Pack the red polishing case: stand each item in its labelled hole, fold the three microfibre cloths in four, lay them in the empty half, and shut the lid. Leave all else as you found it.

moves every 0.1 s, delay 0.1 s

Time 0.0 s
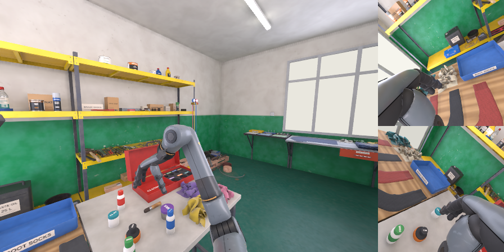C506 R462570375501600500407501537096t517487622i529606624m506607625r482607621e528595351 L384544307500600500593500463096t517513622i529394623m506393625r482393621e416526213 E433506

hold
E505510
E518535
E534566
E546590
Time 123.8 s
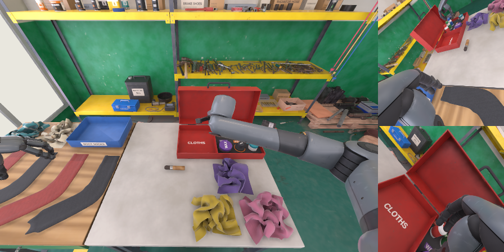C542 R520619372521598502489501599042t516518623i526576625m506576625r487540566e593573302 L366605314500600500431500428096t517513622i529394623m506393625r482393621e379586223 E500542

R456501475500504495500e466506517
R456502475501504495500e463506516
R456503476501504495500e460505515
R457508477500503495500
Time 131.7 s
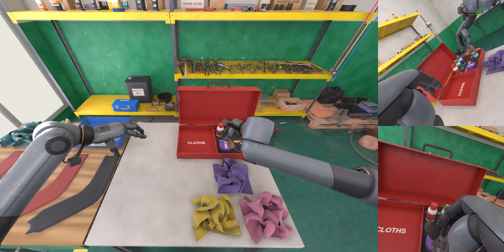C542 R544615362465592519539496592013t517532623i525564624m506561624r487542557e622571269 L445608342527593524430536438096t517513622i529394623m506393625r482393621e388603239 E500542

R540490509504506513500t500514495m500494498r500501499 L535508512501500499500
R539491511505507513500 L535508511
R535494515507507512500 L534508511
R531498520508507511500 L534508512
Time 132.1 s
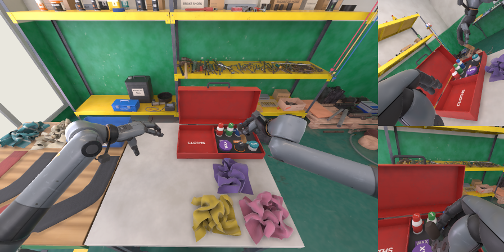C542 R560611367449581529549499587013t516533623i525564624m506562624r486543556e626565258 L461611347528593524431537438096t517513622i529394623m506393625r482393621e393606248 E500542

R528500524508507510500 L535508512
R526502525509508510500t503514496e497521499 L535509512e522513521
R526503525509508510500 L535508512
R525502525509507509500 L535508512
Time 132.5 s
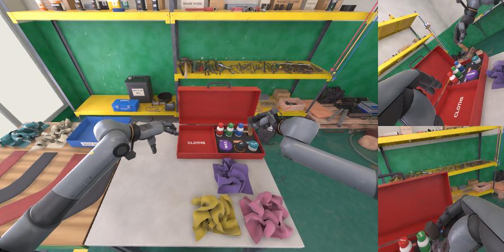C542 R572611379441568544558498581013t516533623i525564624m506562624r486543556e625573256 L477615353528593524431537438096t517513622i529394623m506393625r482393621e401611258 E500542

R525502525509508509500 L535508512
R526503525509508510500 L534508512
R524506526509508510500 L534508512
R522510528509508509500 L535508512
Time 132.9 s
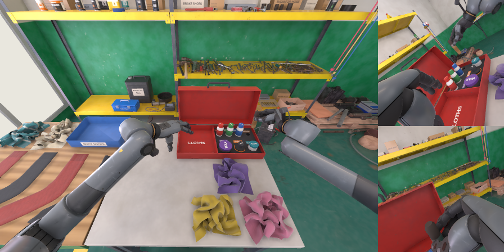C542 R584611393438550560568498573013t516533623i525564624m506561624r486543556e619588259 L494619360528593524430537438096t517513622i529394623m506393625r482393621e411614268 E500542

R514520526507506507500 L535508512
R503532521504503504500 L535508512
R497536514 L532507511
R497535507 L529506509
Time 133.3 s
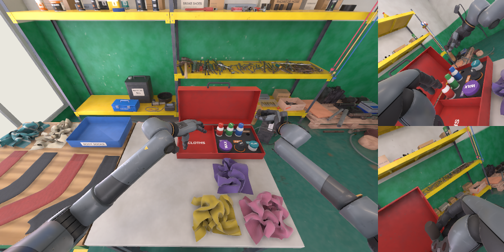C542 R587621402437541566572498569013t516533623i525564624m506561624r486543556e607602264 L508622365528593524430537438096t517513622i529394623m506393625r482393621e423615275 E500542

R498528501 L522505507
R499518499 L514503504501499500500
R499509500 L507501502
R499503500
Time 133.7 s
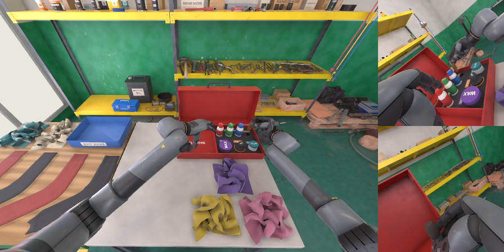C542 R587632403438541567572498569013t516533623i525564624m506561624r486543556e601608265 L517624368528593525431537438096t517513622i529394623m506393625r482393621e429615278 E500542

L500500500
hold
hold
R500501500
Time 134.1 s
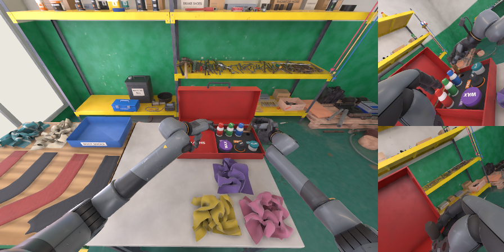C542 R586632403438541567573498569013t516533623i525564624m506561624r486543556e601608265 L517624368528593525431537438096t517513622i529394623m506393625r482393621e429615278 E500542

R500502500499500500500
R500503499
R500504499498500499500
R500506499497500499500
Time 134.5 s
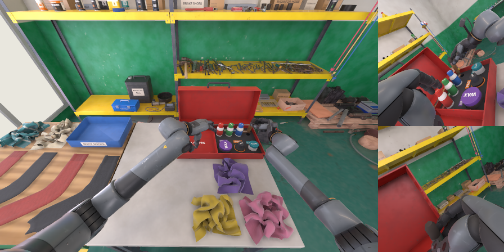C542 R587634403438543566573499569013t516533623i525564624m506561624r486543556e602607265 L517624368528593525431537438096t517513622i529394623m506393625r482393621e429615278 E500542

R500506500497500499500
R500507499497500499500
R500505499
R500503500498500500500
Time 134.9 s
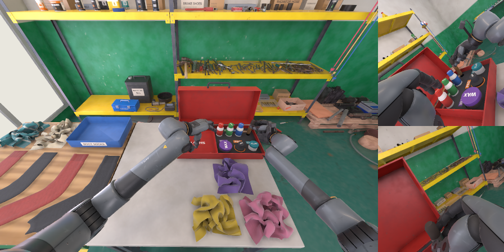C542 R587637402439546564572500569013t516533623i525564624m506561624r486543556e603606266 L517624368528593525431537438096t517513622i529394623m506393625r482393621e429615278 E500542

R500502500
hold
hold
Rt503514496i499491497
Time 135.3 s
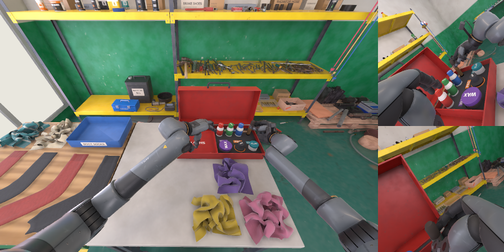C542 R587638402439547564572501569013t516533623i525564624m506561624r486543556e603606266 L517624368528593525431537438096t517513622i529394623m506393625r482393621e429615278 E500542

hold
R500500500
hold
R500501500
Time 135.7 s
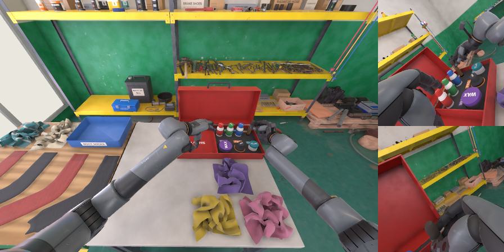C542 R587638403439547564572501569013t517532623i525564624m506561624r486543556e603606266 L517624368528593525431537438096t517513622i529394623m506393625r482393621e429615278 E500542

R501502501
R501503501
R500504500
R500504500
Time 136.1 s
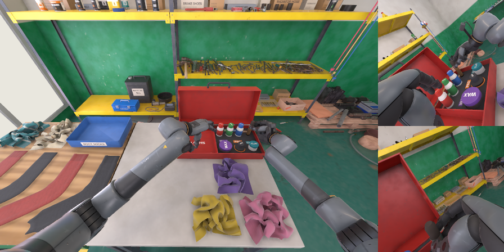C542 R587639403439547564572501569013t517532623i525564624m506561624r486543556e602606267 L517624368528593525431537438096t517513622i529394623m506393625r482393621e429615278 E500542

R500504500
R500503500
R500502499
R500501499
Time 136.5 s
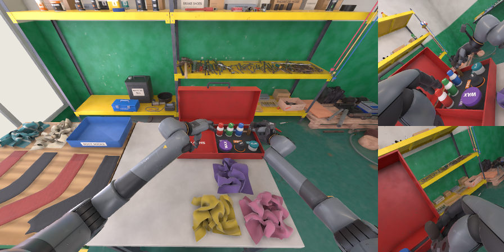C542 R587641403439547564573501569013t517532623i525564624m506561624r486543556e602607267 L517624368528593525431537438096t517513622i529394623m506393625r482393621e429615278 E500542

R500501500
hold
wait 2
R499500500
R499502499
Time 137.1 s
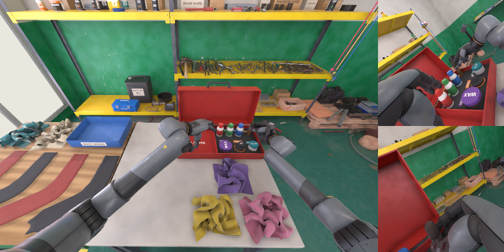C542 R587641403439547564572501569013t517532623i525564624m506561624r486543556e601607267 L517624368528593525431537438096t517513622i529394623m506393625r482393621e429615278 E500542

R500504499
R500507500
R500507500
R500507500
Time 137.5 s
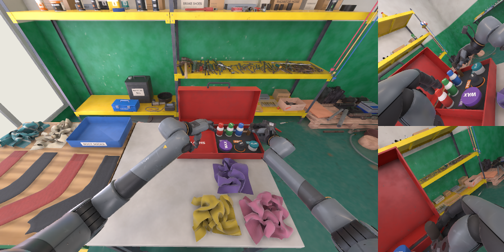C542 R587644403439547564572501569013t517532623i525564624m506561624r486543556e600608267 L517624368528593525431537438096t517513622i529394623m506393625r482393621e429615278 E500542

R500505500
R500502500
hold
hold
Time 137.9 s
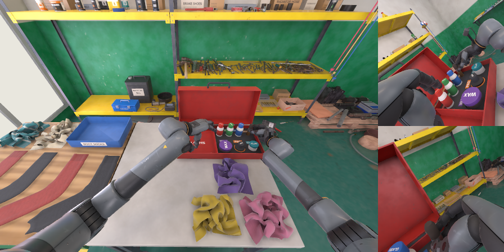C542 R587645403439547564572501569013t517532623i525564624m506561624r486543556e599609267 L517624368528593525431537438096t517513622i529394623m506393625r482393621e429615278 E500542

Rt501507498i500495499m500497499
Rt499500500i500499500m500499500
Rt500499500i500501500m500501500
Rt500499500i500502500m500502500
Rt500498500i500503500m500503500
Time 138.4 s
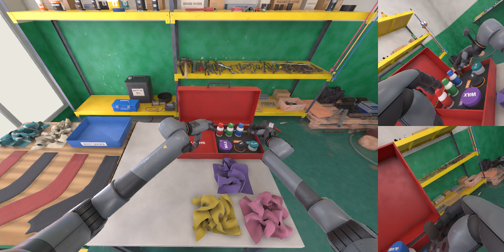C542 R587645403439547564572501569017t517530624i525565624m506562624r486543556e599609267 L517624368528593525431537438096t517513622i529394623m506393625r482393621e429615278 E500542

Rt500497500i500503500m500504500
Rt500491500i501508500m500510500r500498504
Rt500490500i501509500m500511500r500497506
Rt500492500i501506500r500498507
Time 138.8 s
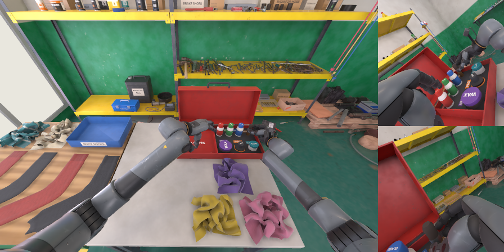C542 R587645403439547564572501569033t517523624i526573624m506571624r487541560e599609267 L517624368528593525431537438096t517513622i529394623m506393625r482393621e429615278 E500542

R500500500i500502500r500499506
Rr500500504
Rt500499500
Rr500500501
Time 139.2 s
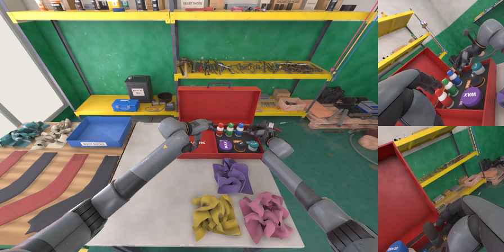C542 R587645403439547564572501569039t517519624i526575624m506575624r487540566e599609267 L517624368528593525431537438096t517513622i529394623m506393625r482393621e429615278 E500542

Rr500500501
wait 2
R502497497 L499500499t500495501i499505501m500506500r501506500
R506492494 L499499497499500500500t500489502i499511501m500511500r501511500
R511485488e518489488 L498498494499500501500t500489501i499511501m500512500r501512500
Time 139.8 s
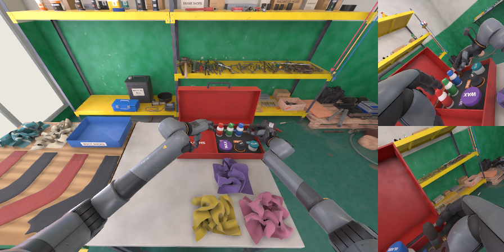C542 R589643401439547564573501569040t517519624i526575624m506575624r487540567e601608266 L517624367528593524431537438087t517505624i528403625m506401625r483402621e429615278 E500542

R514479483e524484483 L497497492498500502500t500488500i499512500m500512500r501512500
R516471481e528479481 L496497489498500503500t500489500i499511500m500512500r501511500
R515464482e529474481 L496497489498499503500t500495500i500503500m500502500r501506500
R512461483500499499500e529468483 L496497488497499503500t500482500i499510500m500506500r500504500
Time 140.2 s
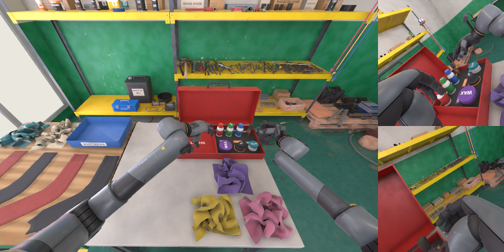C542 R595632394439547564573501569040t517519624i526575624m506575624r487540567e612599258 L515623363524595522430533437065t517494624i527413625m506412625r484413621e427615277 E500542

R509463483500497497500 L495497489497500503500t500497500i500501500m500501500
R502475483499493495500 L495497489497500503500t500488499i500507499m500505499
R495487484497489493500 L495496489498499503500t500506500i500498500m500501500
R490494485497487491500 L496496489498499503500
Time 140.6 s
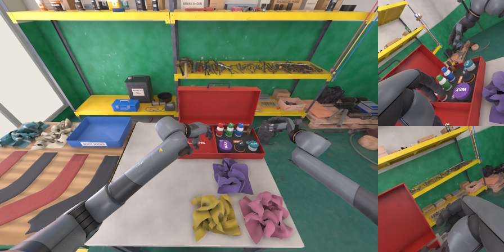C542 R597621386437553557566498575040t517519624i526575624m506575624r487540567e623584253 L513622358520596518429527435051t517485623i527418624m506415624r484414621e425615276 E500542

R489496485497487490500 L496497488497500503500
R489497485497488491500 L496498488497500503500
R489497485497488491500 L496498488497499503500
R489498484496488491500 L496498488498499503500
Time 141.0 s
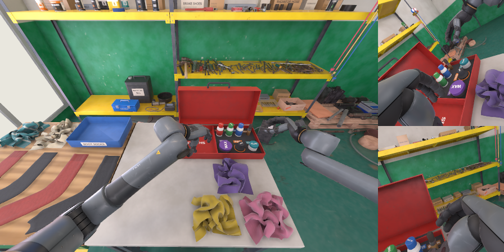C542 R591620378436565541548492588040t517519624i526575624m506575624r487540567e627569252 L511621352515598514429521433060t517491624i527416625m506415625r484415621e424615276 E500542

R489497484496487491500 L496499489498500503500
R489497485497487491500 L496500489498500502500
R489497485497488491500 L496501488498499502500
R489498485497488491500 L496502488498499502500
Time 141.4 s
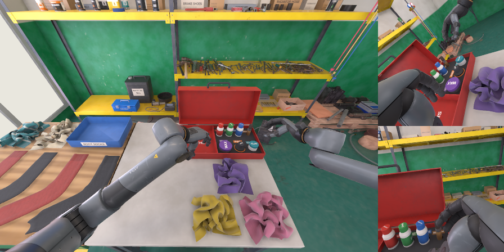C542 R587619371439574528531491594040t517519624i526575624m506575624r487540567e628554254 L510621347512599512429517432060t517491624i527416625m506415625r484415621e423615274 E500542

R490497485497489491500 L496502488
R490497485497489491500 L497502489499500501500
R490498485497489492500e496479504 L497503489498500501500
R490499485497489492500e497486502 L498504489498500501500
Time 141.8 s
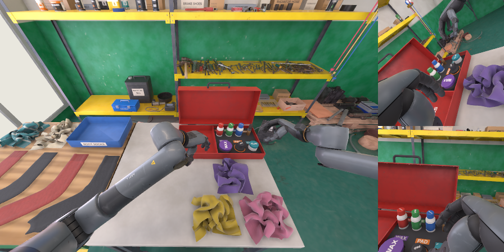C542 R583618364447584514512491599040t517519624i526575624m506575624r487540567e626542256 L508622341510599509429514431060t517491624i527416625m506415625r484415621e422616271 E500542

R490502483496488491500e497487502 L498504489499499502500
R489499484496488491500 L497503489499499502500
R488499484496488491500 L496503488498500501500
R487499484496488491500 L497504488498500501500
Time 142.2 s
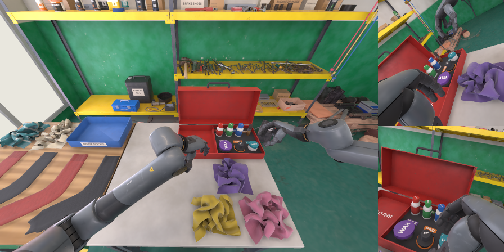C542 R579618357457590503495495600040t517519624i526575624m506575624r487540567e625537256 L507624337508599507429511430060t517491624i527416625m506415625r484415621e420617269 E500542

R487499484496487491500 L497504488499499502500
R486502484498487491500 L497504488499499502500
R484505483500487492500 L497503488
R482507482502487493500 L497503488498500501500
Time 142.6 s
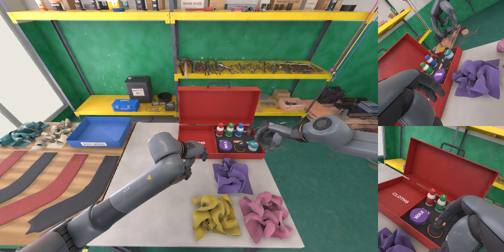C542 R572619348471595493473498596040t517519624i526575624m506575624r487540567e624536255 L505626331506600506430508429060t517491624i527416625m506415625r484415621e419618265 E500542

R480508482503487493500 L497503488498500502500
R480509481503486493500 L497504488
R480509481503486493500 L497504488499499501500
R481509481503487493500 L497503488498499501500
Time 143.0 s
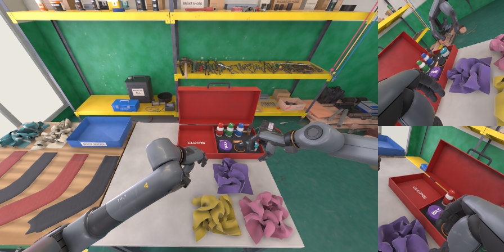C542 R565623340481598494456497590040t517519624i526575624m506575624r487540567e625536255 L504627326504600504430506429060t517491624i527416625m506415625r484415621e417619262 E500542

R480509481503487493500 L497503488498499502500
R480510481503487493500 L497504488
R481510481503487493500 L497504489499500501500
R482509482503487494500 L497503489499500501500
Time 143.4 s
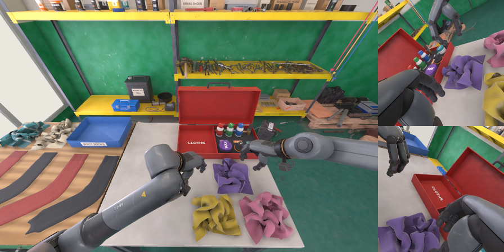C542 R557627332493600497438498579040t517519624i526575624m506575624r487540567e624536256 L503629321502600502431503428060t517491624i527416625m506415625r484415621e416620259 E500542

R483507484503489494500 L497503490499500501500e501503493
R487506488502492495500e498497507 L498503493499500501500
R492504493501495497500e498496506 L499501495499500501500
R496502496500497499500
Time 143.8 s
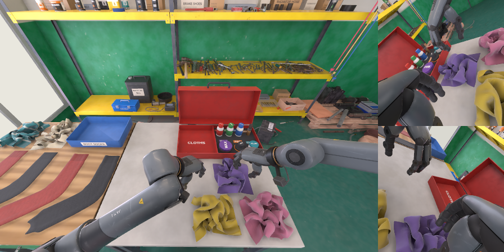C542 R552630326500600500429500570040t517519624i526575624m506575624r487540567e624535259 L502629317501600500431501428060t517491624i527416625m506415625r484415621e416621257 E500542

hold
R500500500 L500500500
hold
hold
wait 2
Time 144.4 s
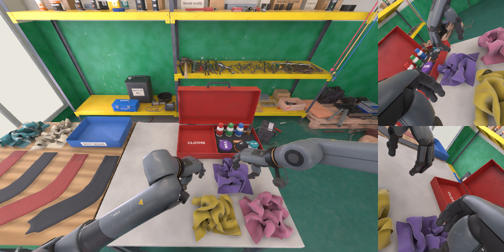C542 R552630326500600500428500569040t517519624i526575624m506575624r487540567e623535259 L502630317500600500431500428060t517491624i527416625m506415625r484415621e416621257 E500542

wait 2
R499500500 Li500499500
Lt500503500i500496500m500498500r500502500
R500500500 Lt500510501i501489501m500492501r501517494
Lt500516499i501486500m500485501r503535479
Lt500517498i501487499m500482500r503540457
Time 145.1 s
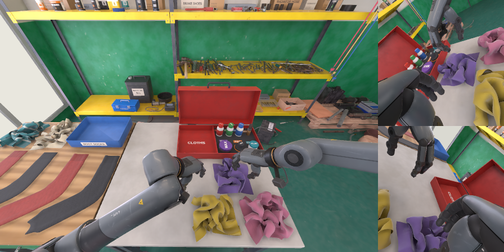C542 R552630326500600500428500569040t517519624i526575624m506575624r487540567e623535259 L502630317500600500431500428085t517504624i528402626m506403626r486443607e416621257 E500542

Li501489498m500486499r501526455
Lt500506498r500509470
Lr500501488
Lr500500496
